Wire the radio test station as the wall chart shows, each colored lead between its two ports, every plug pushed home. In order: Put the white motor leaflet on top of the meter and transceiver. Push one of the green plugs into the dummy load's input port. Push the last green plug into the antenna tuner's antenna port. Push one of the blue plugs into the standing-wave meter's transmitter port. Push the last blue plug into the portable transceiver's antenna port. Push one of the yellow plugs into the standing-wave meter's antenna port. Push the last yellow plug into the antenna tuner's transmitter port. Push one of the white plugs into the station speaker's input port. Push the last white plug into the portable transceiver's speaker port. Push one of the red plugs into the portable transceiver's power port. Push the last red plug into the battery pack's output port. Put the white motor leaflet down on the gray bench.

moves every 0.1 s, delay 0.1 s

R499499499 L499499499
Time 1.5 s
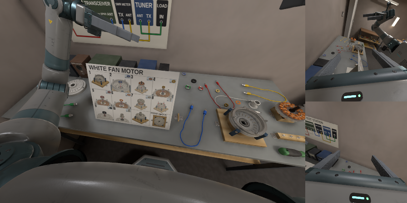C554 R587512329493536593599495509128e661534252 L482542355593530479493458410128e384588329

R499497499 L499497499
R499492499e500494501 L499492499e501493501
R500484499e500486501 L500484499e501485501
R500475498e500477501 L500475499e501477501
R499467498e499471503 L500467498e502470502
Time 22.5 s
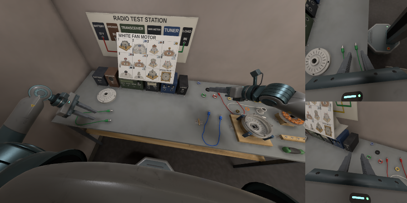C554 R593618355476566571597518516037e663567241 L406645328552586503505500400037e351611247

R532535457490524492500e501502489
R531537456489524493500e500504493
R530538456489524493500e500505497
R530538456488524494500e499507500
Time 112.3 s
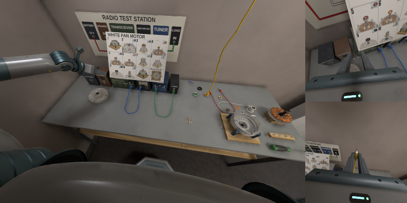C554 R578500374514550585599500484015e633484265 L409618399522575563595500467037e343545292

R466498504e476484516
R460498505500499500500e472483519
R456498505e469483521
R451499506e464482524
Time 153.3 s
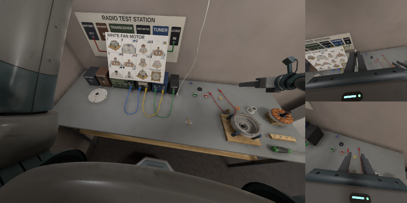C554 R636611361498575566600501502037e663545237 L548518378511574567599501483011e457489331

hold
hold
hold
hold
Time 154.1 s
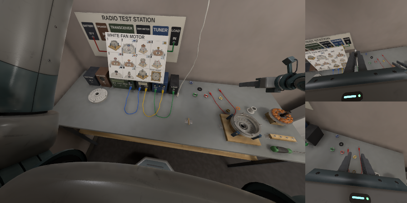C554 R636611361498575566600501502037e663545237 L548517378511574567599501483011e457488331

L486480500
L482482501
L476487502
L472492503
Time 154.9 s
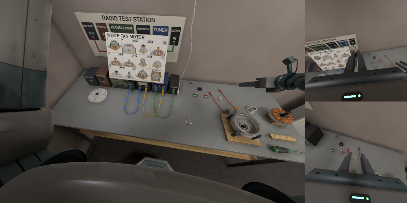C554 R636611361498575566600501502037e663545237 L533511380511574567599500483011e444487332

L446499506
L441499507
L436499508
L432500508
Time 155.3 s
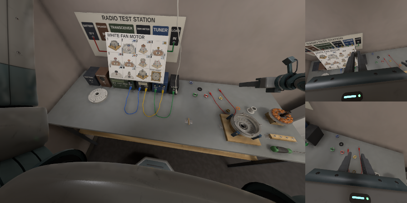C554 R636611361498575566600501502037e664545237 L516511383511573567599500484011e428489333

L429500508
L428500509
L428499509
L428499509e442515488
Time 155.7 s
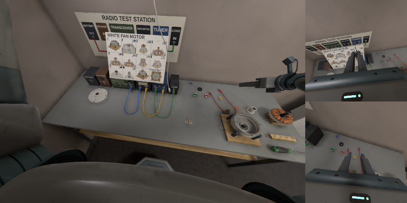C554 R636611361498575566600501502037e664545237 L495511386511573567599500484011e409493331

L427499509
L427500509
L427500509
L428500509
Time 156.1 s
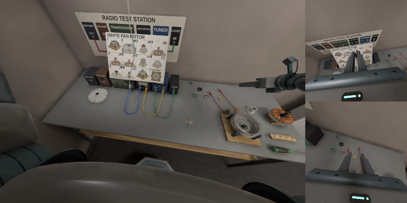C554 R636611361498575566600501502037e664545237 L473511389511574567599500484011e391499327

L431499509
L434499508
L439501507500499500500
L444505506e466517482
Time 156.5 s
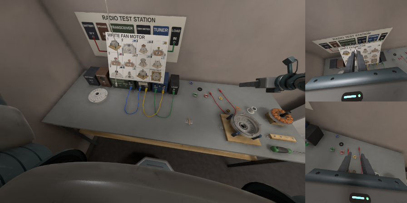C554 R637611361498575566600501502037e664545237 L453511392511574567599500484011e378505321

L449513506
L454521505
L459531504
L464539504
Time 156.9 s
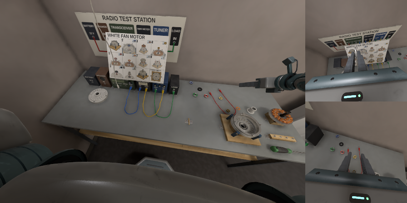C554 R637611361498575566600501502037e664545237 L439517395511574567599500484011e368512316

L470546503
L475550502
L480552501
L485552500499500500500
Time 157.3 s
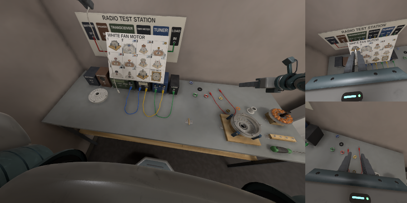C554 R637611361498575566600501502037e664545237 L431532396510573567599500485011e360522311

L489555494496500500500e485524490
L493557485493500501500e487519490
L493558470491500501500
L493558456490500501500
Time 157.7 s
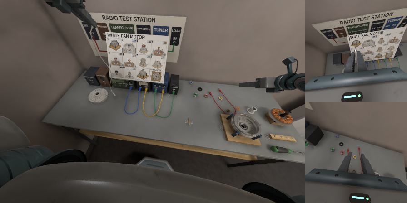C554 R637611361498575566600500502037e664545237 L428549393510577563599500485011e355529308

L491558447489500501500
L490560444489500501500
L488563449490500501500
L486568457492500501500
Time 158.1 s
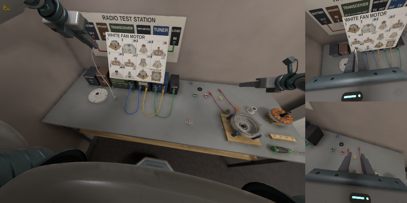C554 R637610361498575566600501502037e664545237 L425567377509583555599500485011e348536300

L483571470494500501500
L481574483497500500500e483525472
L479575495500500500500
L478575504502500500500
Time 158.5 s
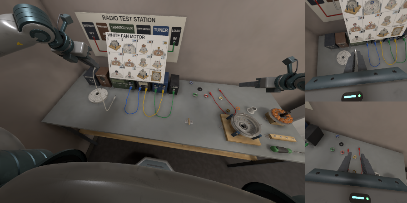C554 R637611362498575566600500502037e664545237 L420590371508586551599500485011e343544292

L477575508503500500500
L476575511503500500500
L476574512504501499500
L476572514
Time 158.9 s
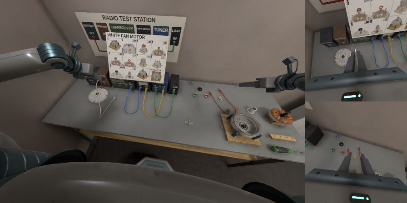C554 R637610362498575566600500502037e664545237 L413613374508584553599500485011e340551286

L475569517504501499500
L473566522503500500500e502512505
L472560527
L471554532
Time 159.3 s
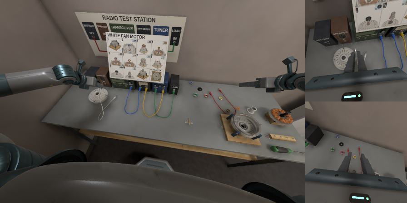C554 R637610362498575566600500502037e664545237 L405634381509582556599500485011e340555286

L470547536501500500500
L470542538
L473534535
L478526530
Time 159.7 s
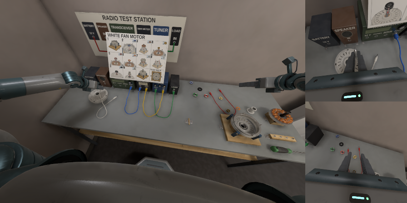C554 R637611362498575566600500502037e664545237 L396649392509582556599499484011e343559292

L485516520
hold
hold
hold
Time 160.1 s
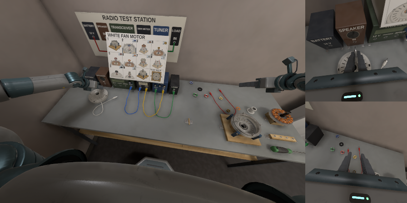C554 R637611361498575566600500502037e664545237 L393653397509582556599500485011e344560294

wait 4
L501499499
hold
hold
L501500499
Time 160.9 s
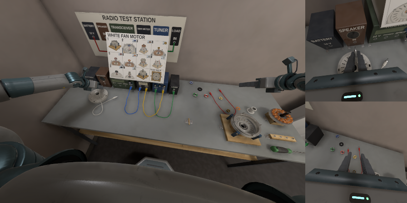C554 R637611361498575566600500502037e664545237 L393653397509582557599500485011e345560295

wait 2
L500499499
hold
L500501502496500501500
L500502506492500502500
